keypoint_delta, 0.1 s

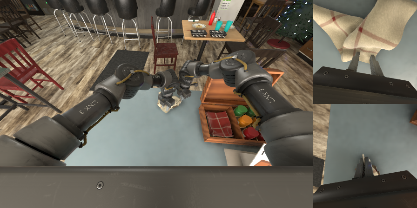R 197 639 509, 6 100 5, 47 2 -88, 3. L 67 643 427, 1 100 0, 72 0 -69, 29. Base. Head 0 54. Camera 662, 0 81 58, 100 0 0

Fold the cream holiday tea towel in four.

R500500500497500504502501496 L500502500 B500500500
